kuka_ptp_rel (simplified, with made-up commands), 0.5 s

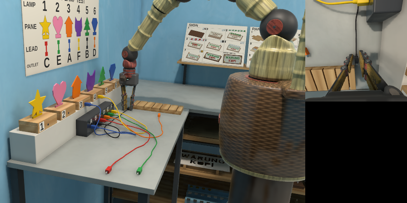R joints 20 51 30 62 0 37 70, 679 -231 22, 0 0 -100, 100 1 0, 22. Torso joints 342. Base. Camera 206 1171 471, 23 -94 -27, -97 -25 6

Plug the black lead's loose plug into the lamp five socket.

PTP_REL {A1 -0.12, A2 0.93, A3 -0.20, A4 -0.75, A5 -0.38, A6 0.14, A7 0.45}
GRIP(12.0)
